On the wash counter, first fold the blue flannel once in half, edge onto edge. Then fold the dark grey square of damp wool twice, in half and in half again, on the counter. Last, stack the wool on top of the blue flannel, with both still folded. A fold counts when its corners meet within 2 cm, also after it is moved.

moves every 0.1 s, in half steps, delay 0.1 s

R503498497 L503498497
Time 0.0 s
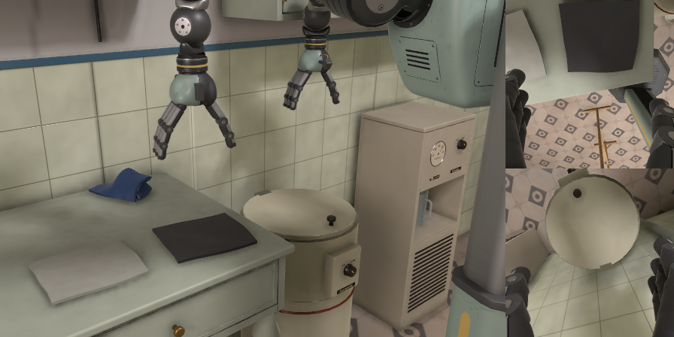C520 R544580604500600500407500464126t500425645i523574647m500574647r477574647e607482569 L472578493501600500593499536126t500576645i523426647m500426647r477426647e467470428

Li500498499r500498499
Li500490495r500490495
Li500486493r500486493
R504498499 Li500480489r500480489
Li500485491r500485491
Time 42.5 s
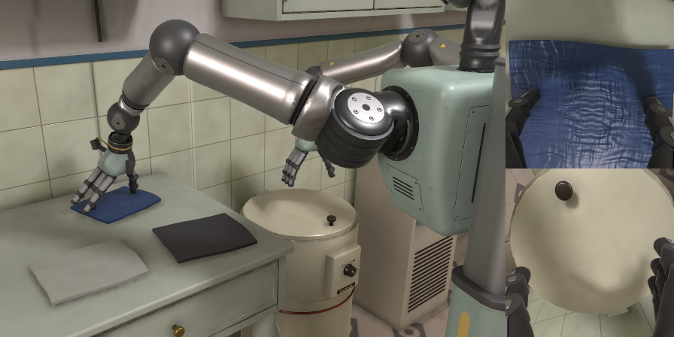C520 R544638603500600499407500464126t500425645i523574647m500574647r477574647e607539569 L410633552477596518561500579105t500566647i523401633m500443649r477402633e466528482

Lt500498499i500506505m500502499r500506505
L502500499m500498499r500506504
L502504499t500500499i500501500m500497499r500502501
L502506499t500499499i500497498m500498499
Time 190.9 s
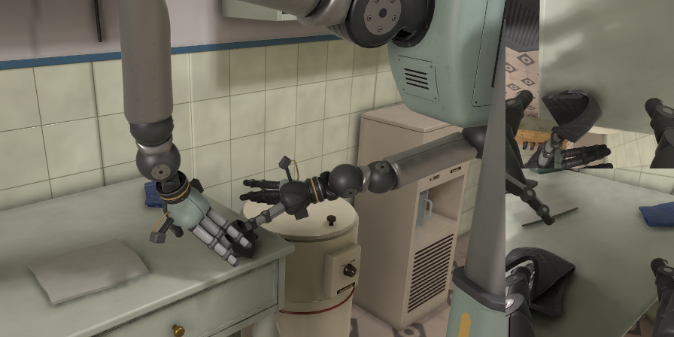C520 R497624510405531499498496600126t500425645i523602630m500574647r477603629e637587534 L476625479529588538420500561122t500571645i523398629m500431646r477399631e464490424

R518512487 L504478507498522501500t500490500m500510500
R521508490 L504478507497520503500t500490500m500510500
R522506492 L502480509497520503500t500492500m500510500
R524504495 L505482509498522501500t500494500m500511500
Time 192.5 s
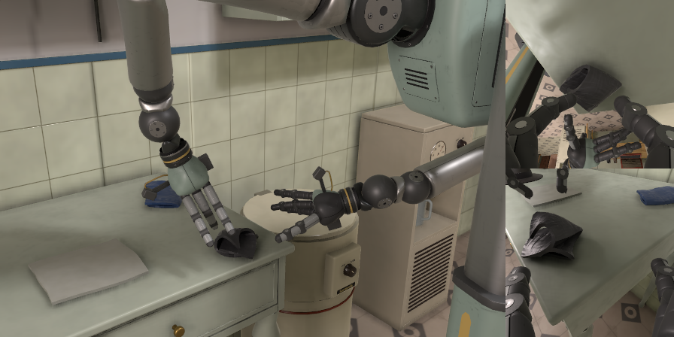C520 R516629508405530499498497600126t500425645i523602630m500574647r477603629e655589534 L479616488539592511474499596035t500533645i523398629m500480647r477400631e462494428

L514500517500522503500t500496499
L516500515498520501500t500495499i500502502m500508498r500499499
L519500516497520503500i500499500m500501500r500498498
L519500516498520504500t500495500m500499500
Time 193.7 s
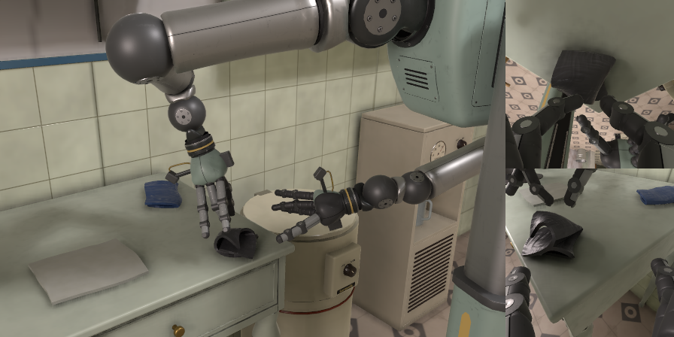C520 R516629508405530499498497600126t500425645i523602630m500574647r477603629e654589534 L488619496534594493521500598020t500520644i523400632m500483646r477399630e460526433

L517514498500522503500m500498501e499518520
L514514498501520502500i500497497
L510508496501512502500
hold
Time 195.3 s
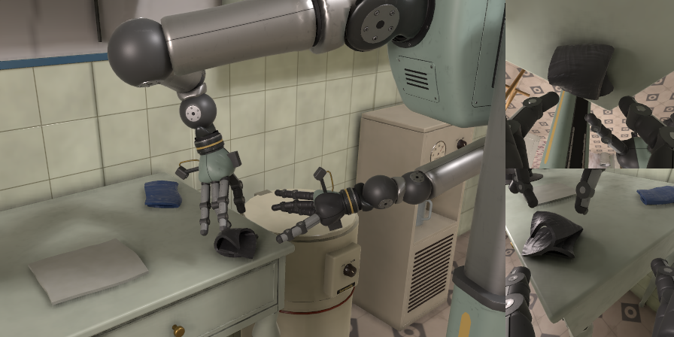C520 R516629508405530499498497600126t500425645i523602630m500574647r477603629e654589534 L490618496531594486534503594072t500545645i523400631m500456647r477398629e459526438

L506496498491502502500t500513500m500488500e496498522
L506496498491502502500t500513500m500488500e494492526
L506496498493502504500e494488526
L506498498493500504500e494486526
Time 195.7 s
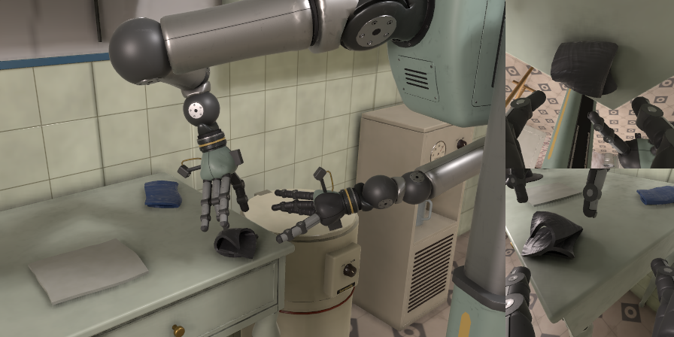C520 R516629508405530499498497600126t500425645i523602630m500574647r477603629e654589534 L491617495529593480535509593099t500559646i523400631m500442647r477398629e458525444

L506496498491500502500t500503499e495490528
L507496496491500502500e495488528
L509498495491502502500e497490527
L507498496493502504500t500501500e497490527
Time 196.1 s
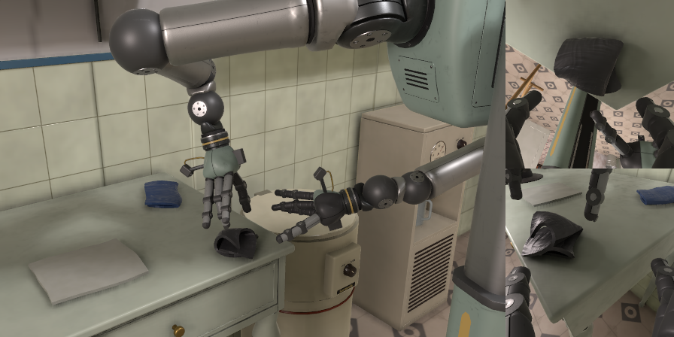C520 R516629508405530499498497600126t500425645i523602630m500574647r477603629e654589534 L492617495527593474536516592103t500561645i523400631m500440647r477398629e457522449

L508498493491502502500e498492528
L509496495491500502500e498492528
R500496497 L509500495493500504500e498488525
R488494495 L505510496e498492523
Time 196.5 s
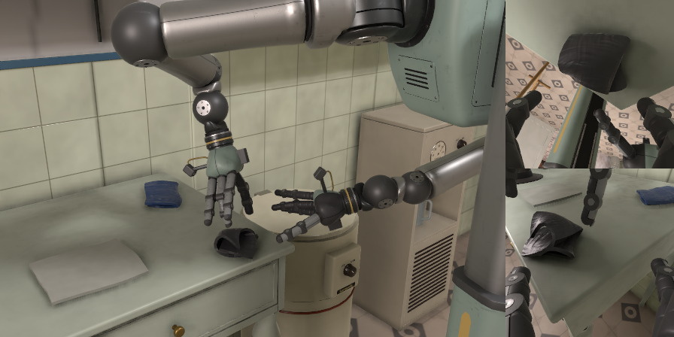C520 R516629508405530499498497600126t500425645i523602630m500574647r477603629e654589534 L493617494525591468536522591104t500562645i523400631m500440647r477398629e457520455

R472490495 L503522497e500498518
R465490496 L502528496e500500516
R465492496499500498500 L500528494e500500516
R466496500 L500526494500500500500
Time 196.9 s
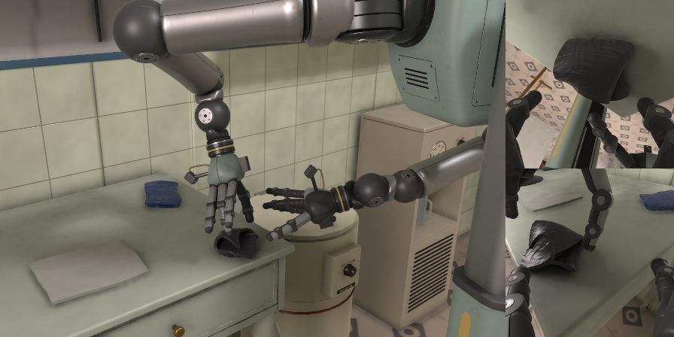C520 R510627507405530499498497600126t500425645i523602630m500574647r477603629e650589533 L493622493525591467536523590104t500562645i523400631m500440647r477398629e457519457

R466496503 L502526493
R467498508 L502526490
R468496509 L501524489
R483496504 L502514493
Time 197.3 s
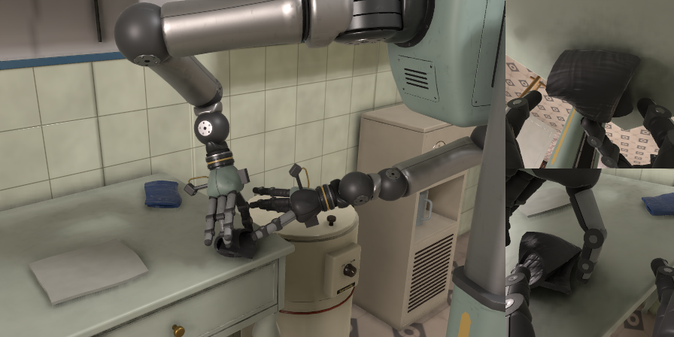C520 R501627508405531498498497600126t500425645i523602630m500574647r477603629e641589532 L493629491525591467536523590104t500562645i523400631m500440647r477398629e457521458

hold
R503498500
hold
hold
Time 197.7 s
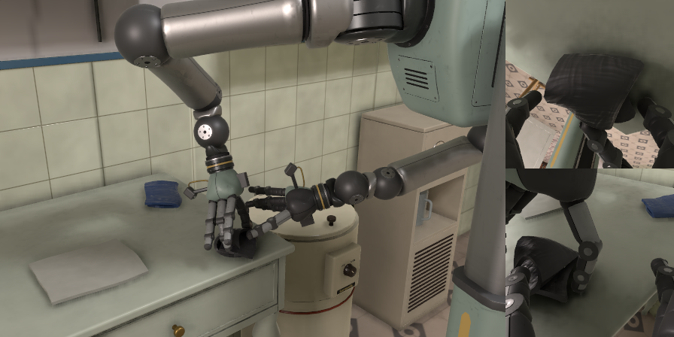C520 R500627509405531498498497600126t500425645i523602630m500574647r477603629e640589532 L493629491525591467536522591104t500562645i523400631m500440647r477398629e457521458

R509498495500508500500e501504492
R518498493501516502500
R521498490501520502500
R519500494502522499500
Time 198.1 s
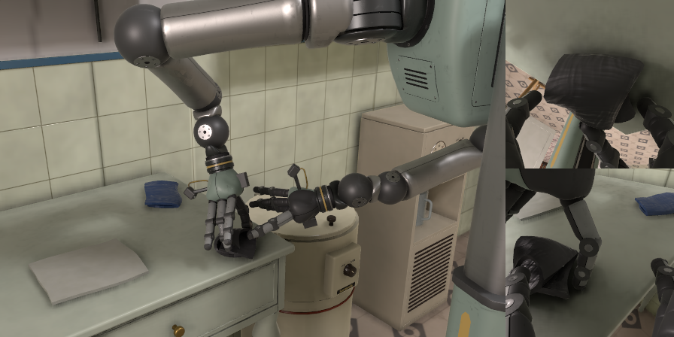C520 R503627508405531508507497600126t500425645i523602630m500574647r477603629e642591527 L493629491525591468536522591104t500562645i523400631m500440647r477398629e457521458

R514498498500522500500
R513498500501522502500
R514500501501522502500
R513500502500522500500
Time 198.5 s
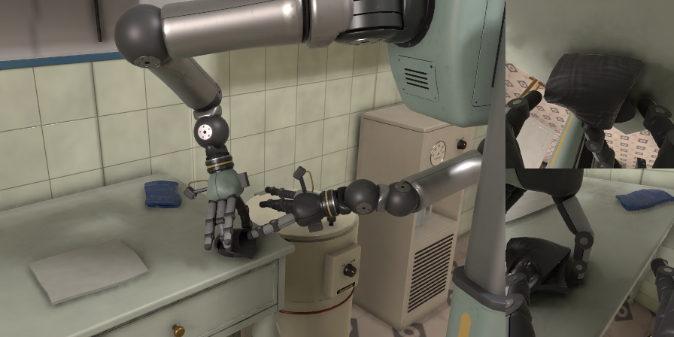C520 R506627508408531523523497597126t500425645i523602630m500574647r477603629e642594518 L493629491525591467536522591104t500562645i523400631m500440647r477398629e457521458

R508500506500522500500e484506463
R506498510500522500500e480504467
R506498510500516500500
R505500512
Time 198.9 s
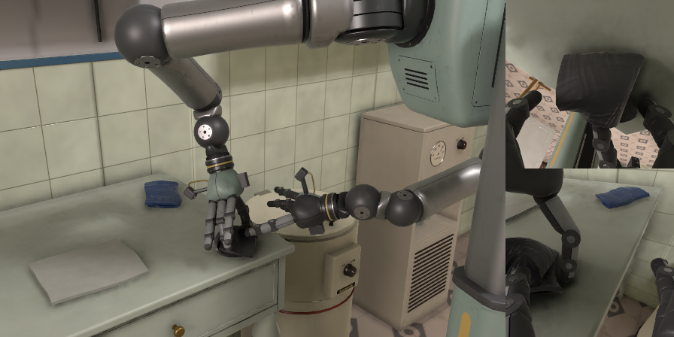C520 R507627511412531536537497593126t500425645i523602630m500574647r477603629e640595512 L493629491525591467536522591104t500562645i523400631m500440647r477398629e457521458

R506500513501502502500
R506500513
R508500512
R508498512
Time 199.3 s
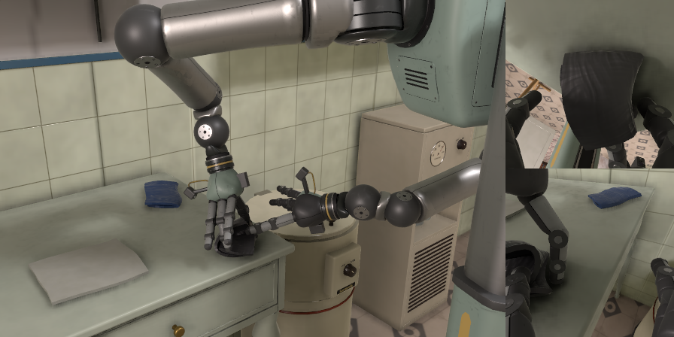C520 R508628513412530537538496592126t500425645i523602630m500574647r477603629e640595512 L493629491525591467536523591104t500562645i523400631m500440647r477398629e457521458

R508498512
R508498512
hold
hold
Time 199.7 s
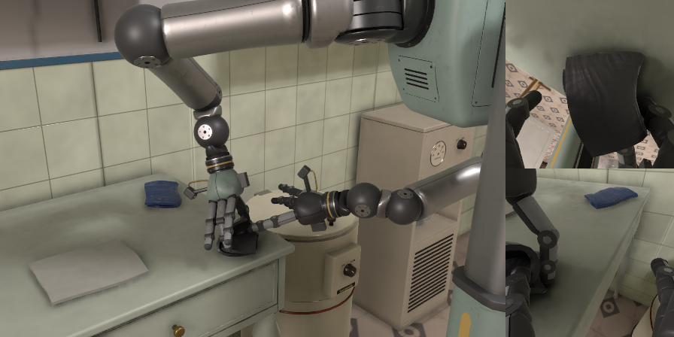C520 R509628516412530537538496592126t500425645i523602630m500574647r477603629e642595514 L493629491525591467536523591104t500562645i523400631m500440647r477398629e457521458

hold
hold
hold
R503500500
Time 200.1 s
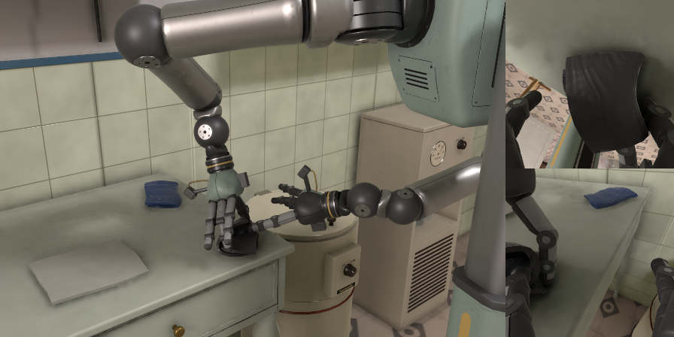C520 R509628516412530537538496592126t500425645i523602630m500574647r477603629e642595514 L493629491525591467536522591104t500562645i523400631m500440647r477398629e457521458

hold
hold
hold
hold
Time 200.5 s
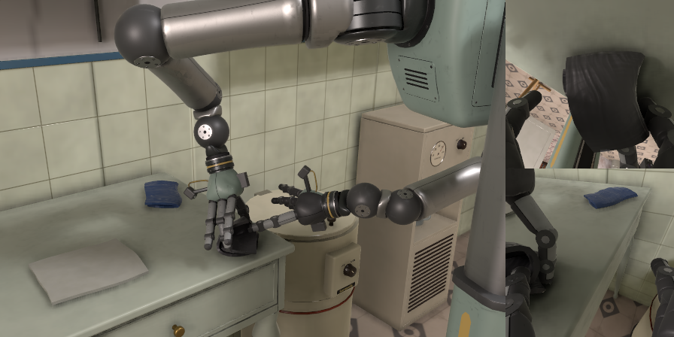C520 R509628516412530537538496592126t500425645i523602630m500574647r477603629e642595514 L493629491525591467536523591104t500562645i523400631m500440647r477398629e457521458

hold
R502498496 L502500499500502500500
R498496486 L497502503504510499500
R493492474 L492502507510520496500
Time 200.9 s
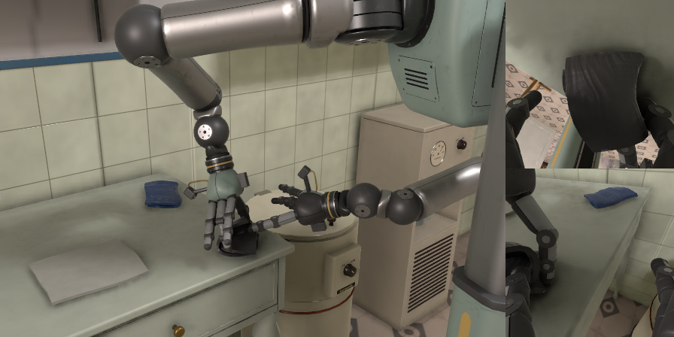C520 R509628516412530537538496592126t500425645i523602630m500574647r477603629e642595514 L493630491525591468537522590103t500561645i523400631m500440647r477398629e457521458

R494492468500502500500 L491504508515524495500
R498496467e484500482 L490504506513524494500
R500498466 L491504508512526492500
R502496469 L491504511510526494500
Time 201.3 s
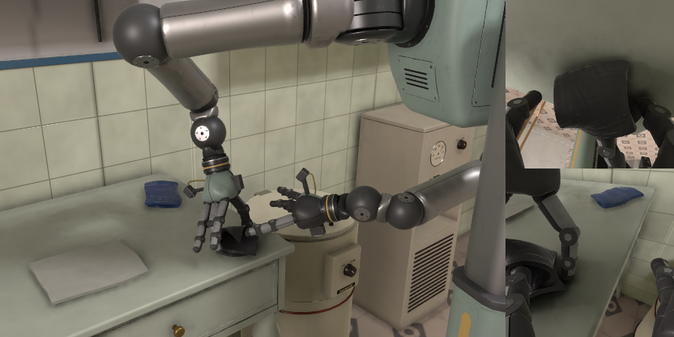C520 R507627508413530538539496592126t500425645i523602630m500574647r477603629e639595509 L490631493524593473556510582103t500561645i523400631m500440647r477398629e457521456

R508498469 L492504512510526494500
R512500468 L491502513510524494500
R518502469 L492498518509518492500
R522506470 L493496522509512492500
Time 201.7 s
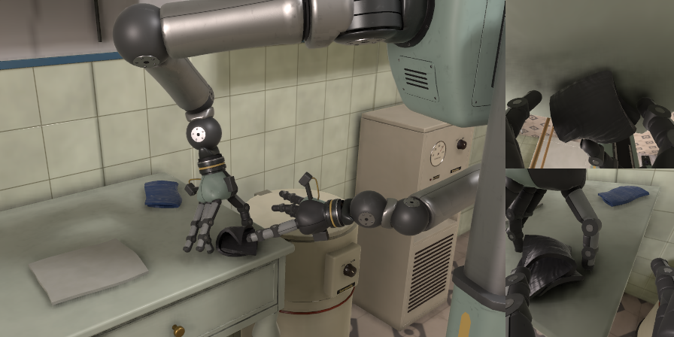C520 R509627501413531538539496592126t500425645i523602630m500574647r477603629e640596505 L487632497525594476570500572103t500561645i523400631m500440647r477398629e457521457

R523508480 L501498523506506495500
R522508489 L509500519505502496500
R526510499e515502508 L508500512
R530512504e517502514
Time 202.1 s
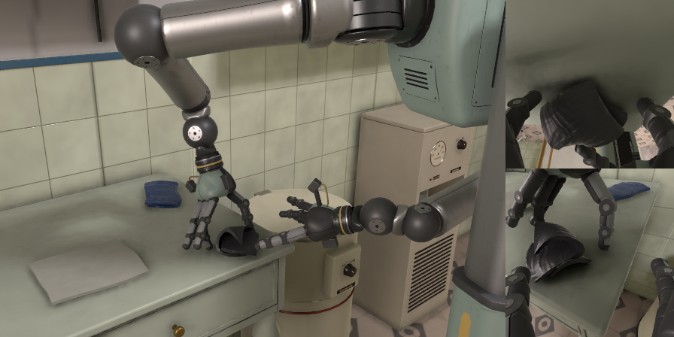C520 R514630499413531538539496592126t500425645i523602630m500574647r477603629e643596504 L488632501527594478572495570103t500561645i523400631m500440647r477398629e457521458

R531514508
R528516510 L503498497
R522514516
R516514521
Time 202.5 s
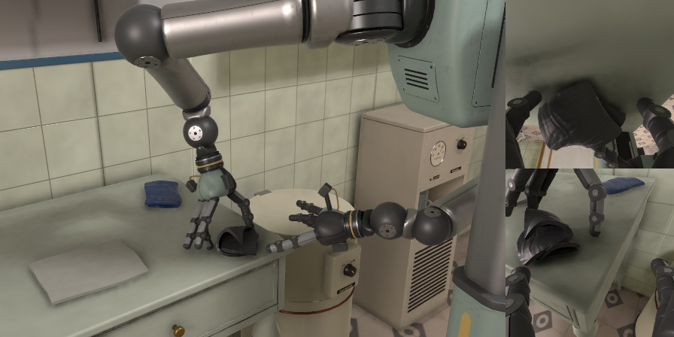C520 R519633501413531538539497592126t500425645i523602630m500574647r477603629e647596506 L488632501527594478572495570103t500561645i523400631m500440647r477398629e457521458

R507508515
hold
hold
hold
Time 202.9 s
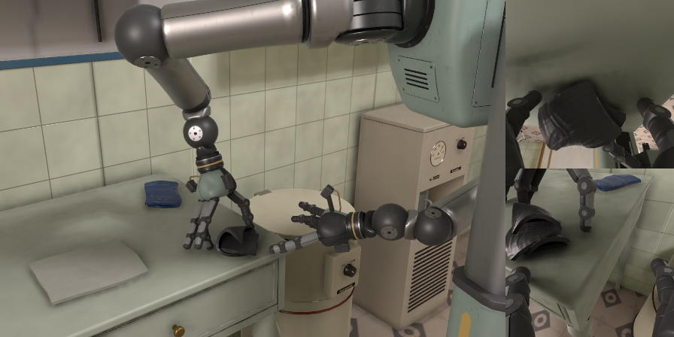C520 R520634504413531538539496592126t500425645i523602630m500574647r477603629e649596507 L488632501527594478572495570103t500561645i523400631m500440647r477398629e457521458

R501484502
R500474503
R498474504499500498500
R497480505
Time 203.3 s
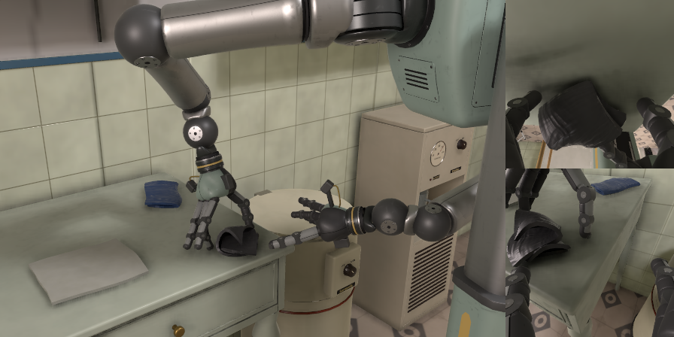C520 R520630504413531538539497592126t500425645i523602630m500574647r477603629e649596508 L488632501527594478572495570103t500561645i523400631m500440647r477398629e457521458

R492486507
R488490508
R484492512e483496514
R481494514
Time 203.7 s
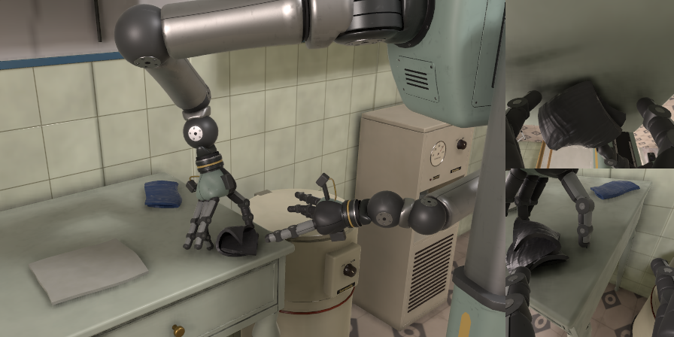C520 R517628506413531538539497592126t500425645i523602630m500574647r477603629e647596510 L488632501527594478572495570103t500561645i523400631m500440647r477398629e457521458

R479496513
R479498510
R479498510
R480498507
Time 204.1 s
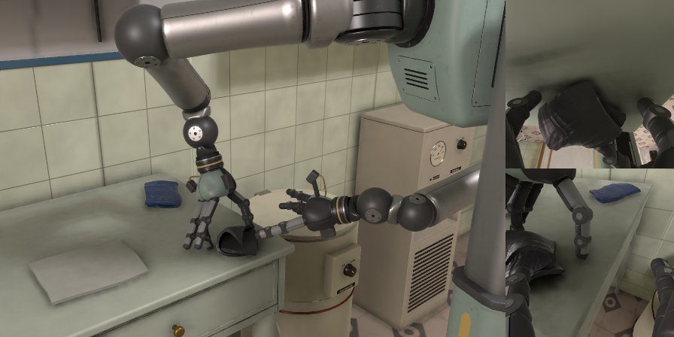C520 R512628509413531538539497592126t500425645i523602630m500574647r477603629e643595511 L488632501527594478572495570103t500561645i523400631m500440647r477398629e457521458

R480498507
R478500506
R479502503
R479500500
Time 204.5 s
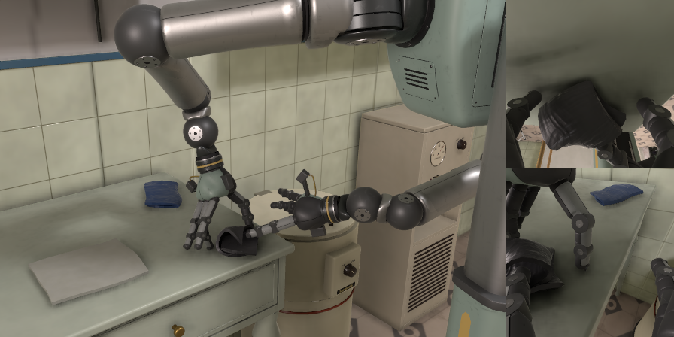C520 R507628510413531538539497592126t500425645i523602630m500574647r477603629e639595510 L488632501527594478572495570103t500561645i523400631m500440647r477398629e457521458

R480500496
R483500493e477496498
R487500485
R493500480
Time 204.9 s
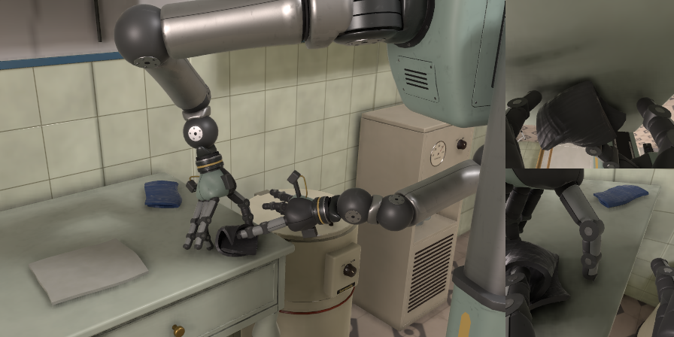C520 R503629510413531538539497592126t500425645i523602630m500574647r477603629e635594509 L488632501527594478572495570103t500561645i523400631m500440647r477398629e457521458

R502496475
R509496477
R514496477
R516496481
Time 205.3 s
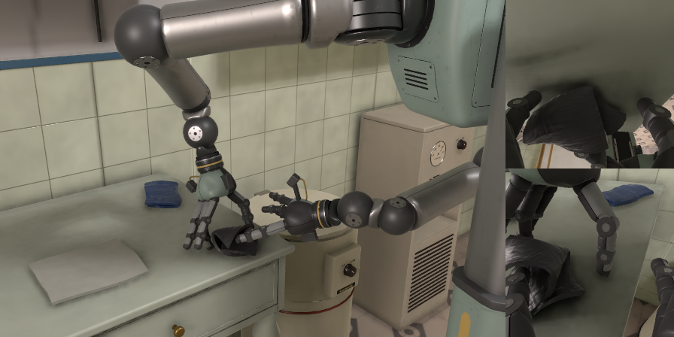C520 R503629504413531538539497592126t500425645i523602630m500574647r477603629e634595505 L488632501527594478572495570103t500561645i523400631m500440647r477398629e457521458

R512498490
hold
hold
R502498499
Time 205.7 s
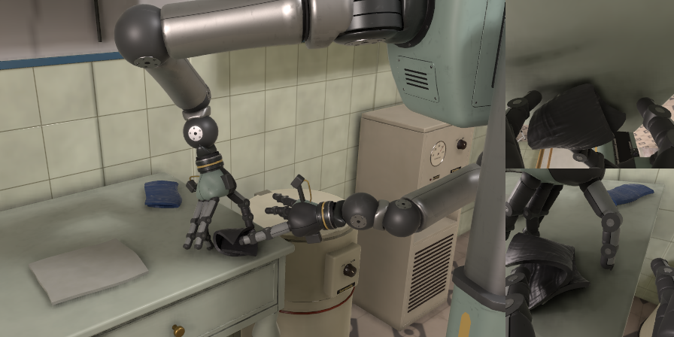C520 R504628503413531538539497592126t500425645i523602630m500574647r477603629e635595504 L488632501527594478572495570103t500561645i523400631m500440647r477398629e457521458

L502498499t500498500i500498498m500501500
L499490498t500495500m500504500
L494482500t500491500m500507500
L494478500t500489500i500497497m500510500
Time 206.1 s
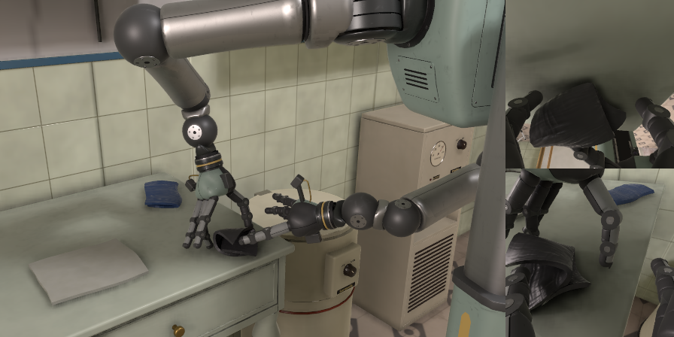C520 R504628503413531538539497592126t500425645i523602630m500574647r477603629e635595504 L487630501527594478572495570096t500557645i523401632m500444647r477398629e457521457

L495478497m500511500
L495478497t500494500m500511500
L495478497t500495500m500511500
L495478497t500494500m500511500
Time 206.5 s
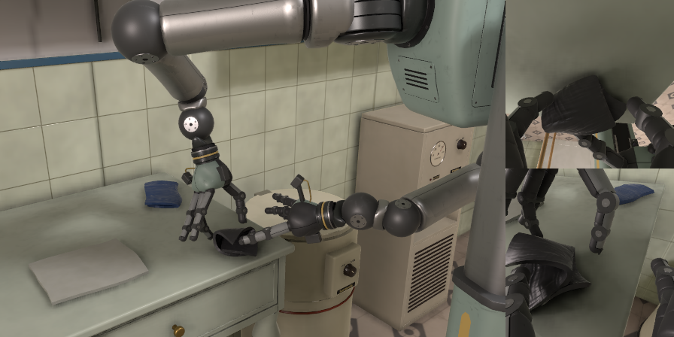C520 R504628503413531538539497592126t500425645i523602630m500574647r477603629e635595504 L485626501527594478572495570075t500549645i523401632m500457647r477398629e457519455

L496476495t500493500m500511500
L496474495t500492500m500512500
L496472495t500492500m500512500
L495476494t500491500m500505500
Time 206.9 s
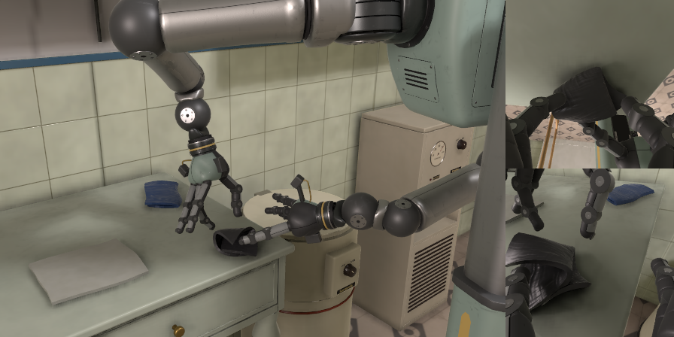C520 R504628503413531538539497592126t500425645i523602630m500574647r477603629e635595504 L484621500527594478572496570054t500542645i523401632m500470647r477398629e456517452

L498480494t500490500m500505500
L500484494t500489500
L500490494498496501500t500499499m500504499
L505494490497488503500t500494499i500498498m500511497r500502502
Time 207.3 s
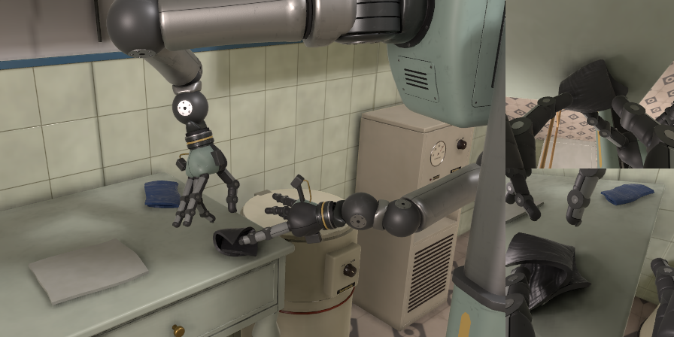C520 R504628503413531538539497592126t500425645i523602630m500574647r477603629e635595504 L483618499527594478571496570040t500532645i523401632m500475647r477398629e456516451

L508496488497484503500t500497500i500497497m500501500r500500501
L510496484497484503500t500495500
L510498484497484503500t500499500i500496496m500497501
L511500488500486503500t500497500m500497500
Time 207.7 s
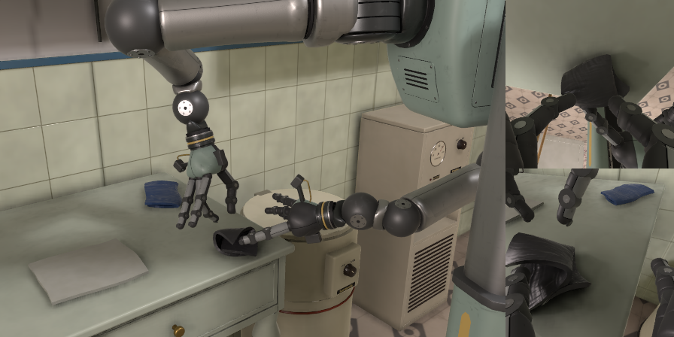C520 R504628503413531538539497592126t500425645i523602630m500574647r477603629e635595504 L484617496528594479562499579034t500529645i523402633m500477647r477399630e457516447

L512502492500490503500r500498498
L516508497
L518514500i500496496
L516514500
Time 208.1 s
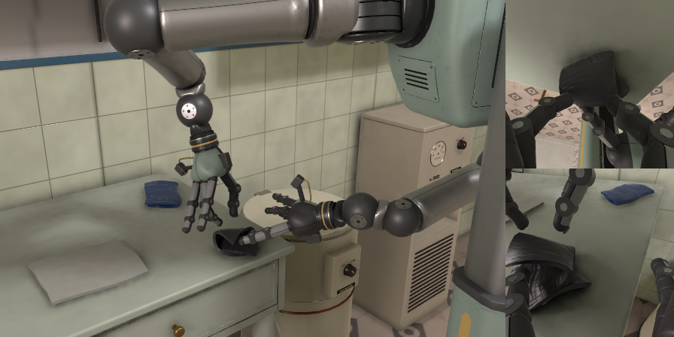C520 R504628503413531538539497592126t500425645i523602630m500574647r477603629e635595505 L487619495527594480558500581034t500527645i523402633m500475646r477399631e457517447

L510512499e498496513
R509500498500498503500 L509510498e499498508
R514500498 L510510499i500496496
R516500500 L510510496
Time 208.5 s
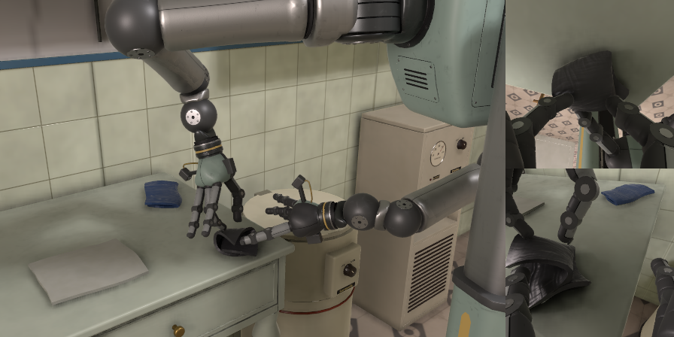C520 R505629503412531537538497592126t500425645i523602630m500574647r477603629e636595505 L488622495528594480558500581034t500527645i523402633m500475646r477399631e457516448

R516500500 L509510498
R517500501 L510510499
R516500500 L511510498i500496496
R514500501e505500509 L511508498
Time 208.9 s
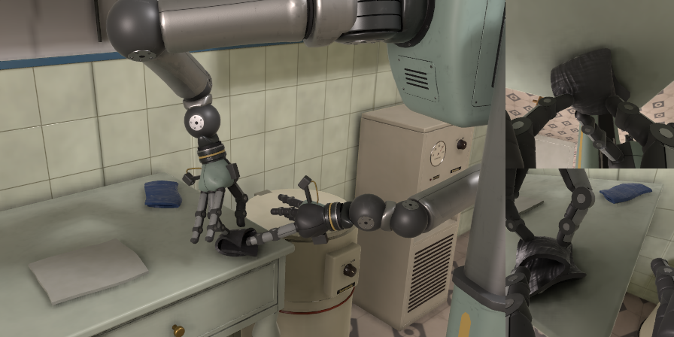C520 R509629503412531537538497592126t500425645i523602630m500574647r477603629e640595506 L490625495527594480558500581034t500527645i523402634m500475646r477399631e457518449

R516500500 L511508498
R516500500 L511508498
R516500500 L511508498
R516500500 L513508497i500496497
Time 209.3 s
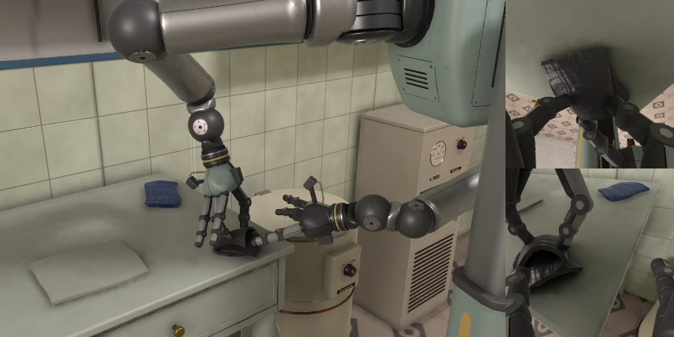C520 R511629503412531537538497592126t500425645i523602630m500574647r477603629e641596507 L492627495528594480558500581034t500527645i523403634m500475646r477399631e457518450

R514500501 L513508497
R510500499
Li500496496
Lm500500501
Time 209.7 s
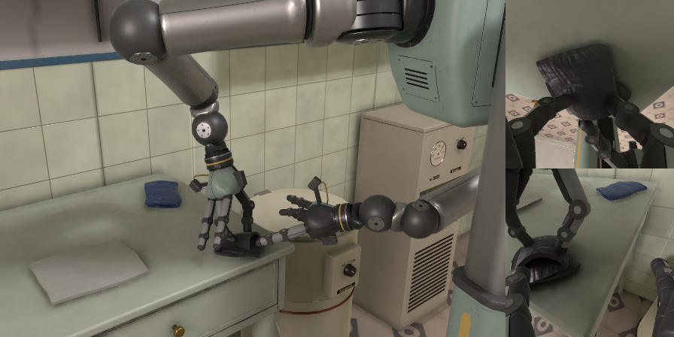C520 R513630503412531537538497592126t500425645i523602630m500574647r477603629e643596508 L494628495527594480558500581034t500527645i523400632m500475646r477399631e457519451

Li500496497
R504498499 Li500497498
R513500500 Li500497497
R523500499
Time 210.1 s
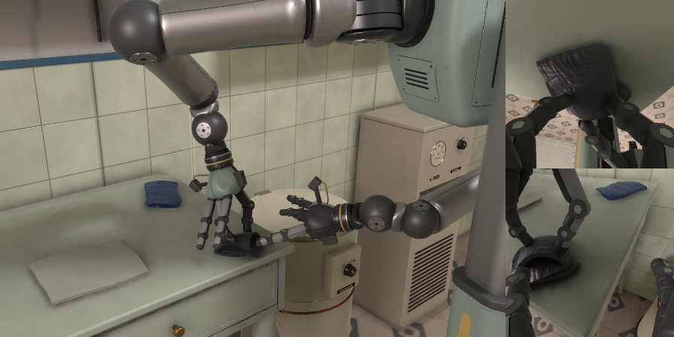C520 R514630503412531537538497592126t500425645i523602630m500574647r477603629e644596508 L494628495527594480558500581034t500527645i523398630m500475647r477399631e457519451

R527502495502502499500 Li500498498
R526504493
R523508496
R521510497
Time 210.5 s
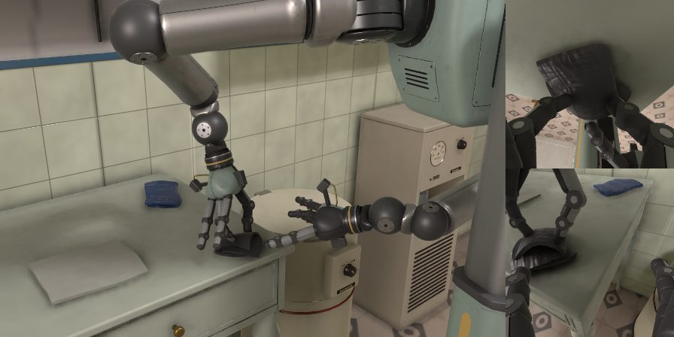C520 R519631502413531538539496592126t500425645i523602630m500574647r477603629e648596507 L494628495527594480558500581034t500527645i523399631m500475647r477399631e457519451

R520512496e510500505
R520514496
R513510497
hold
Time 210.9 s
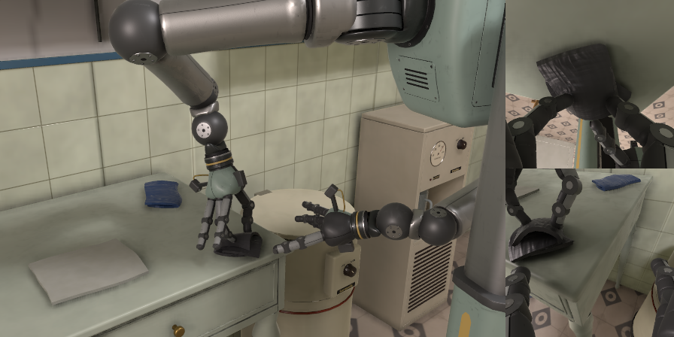C520 R523634502413531538539496592126t500425645i523602630m500574647r477603629e650596507 L494628495527594480558500581034t500527645i523399631m500475647r477399631e457519451

hold
Lm500500499
hold
L502490499
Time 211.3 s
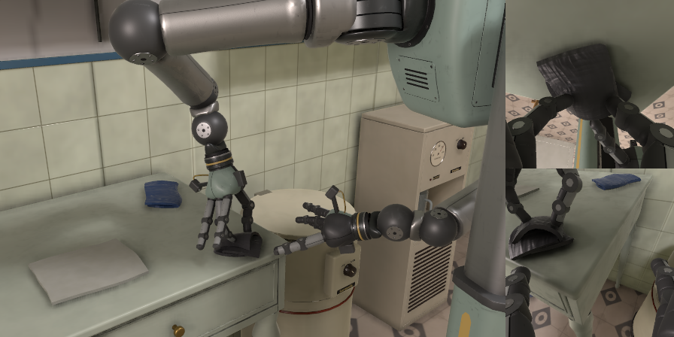C520 R523634502413531538539496592126t500425645i523602630m500574647r477603629e650596507 L494628495527594480558500581034t500527645i523399630m500475646r477399631e457519451

L503478497
L504474499
L503474500m500500501
hold
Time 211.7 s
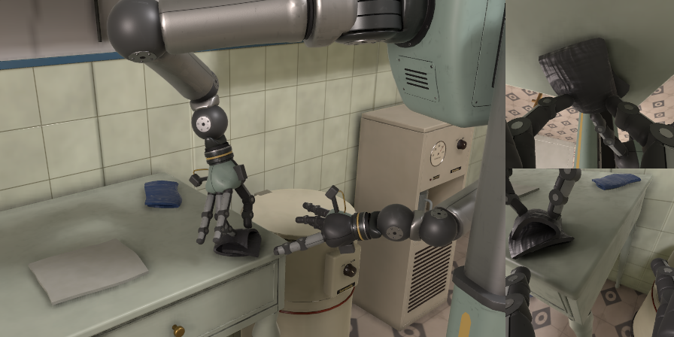C520 R523634502413531538539496592126t500425645i523602630m500574647r477603629e650596507 L494623495527594480558500581034t500527645i523399630m500475646r477399631e457518449

L502494499
hold
hold
hold
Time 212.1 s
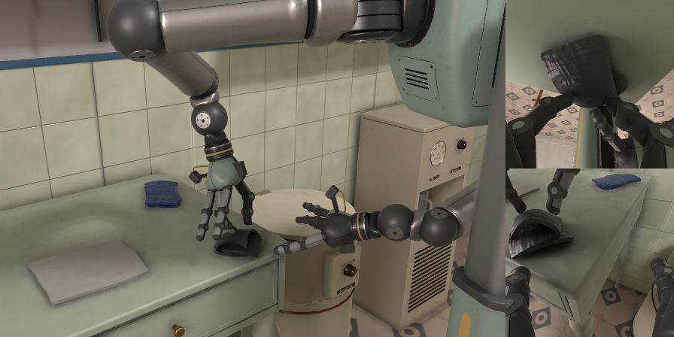C520 R523634502413531538539496592126t500425645i523602630m500574647r477603629e650596507 L494623495527594480558500581034t500527645i523399630m500475647r477399631e457517449

L500494503t500502500m500498500
L498490504t500505500m500495500
L497490505t500508500m500492500
L495494504t500511500m500489500
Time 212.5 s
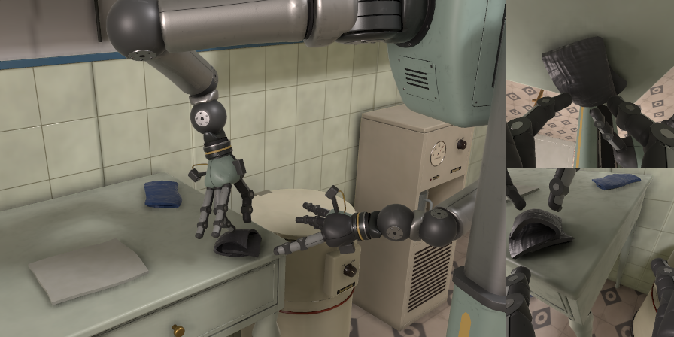C520 R523634502413531538539496592126t500425645i523602630m500574647r477603629e650596507 L493622495527594480558500581042t500530645i523399630m500471647r477399631e457517449

L497496503t500512500m500488500
L497494503t500513500m500488500
L498494504t500513500m500488500
L498498504500502500500t500513500m500488500
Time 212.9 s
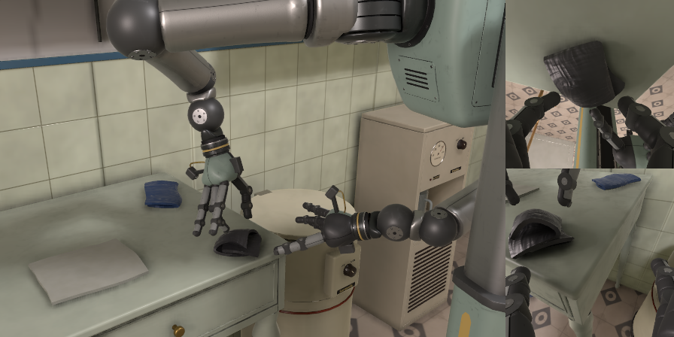C520 R523634502413531538539496592126t500425645i523602630m500574647r477603629e650596507 L492621496528594480558500581069t500544645i523399630m500457647r477399630e457517449

L498498504501508502500t500513500m500488500
L497498503500512503500
L497498503501512504500m500495499
L500500503503512503500
